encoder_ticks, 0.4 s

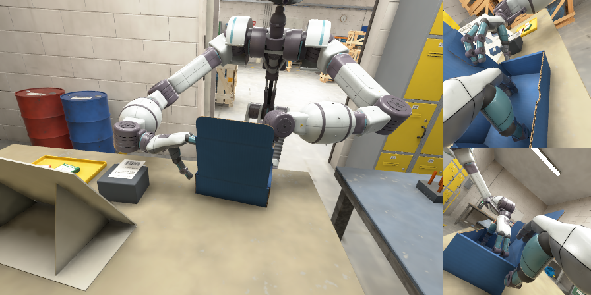R joints 73 36 -48 66 137 -76 -90, 775 -130 108, -3 71 -70, -5 70 71, 99, tips 21 -1 153, 30 117 155, 6 121 154. L joints 83 37 -76 103 55 -53 15, 699 -14 22, 1 -1 -100, -63 78 -1, 92, tips 21 -1 153, 30 -112 155, 6 -113 154. Torso joints 461. Base. Camera 1394 99 498, -87 -23 -44, -28 96 6
2883,2460,1505,2795,3612,1187,1021,99,21,-1,153,30,117,155,6,121,154,2995,2466,1184,3221,2673,1441,2218,92,21,-1,153,30,-112,155,6,-113,154,461,0,0,2048

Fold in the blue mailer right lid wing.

2835,2534,1520,2884,3637,1202,1026,98,21,0,153,30,117,155,4,117,154,2989,2467,1182,3214,2671,1451,2213,89,21,-4,153,30,-112,155,6,-113,155,459,0,0,2048
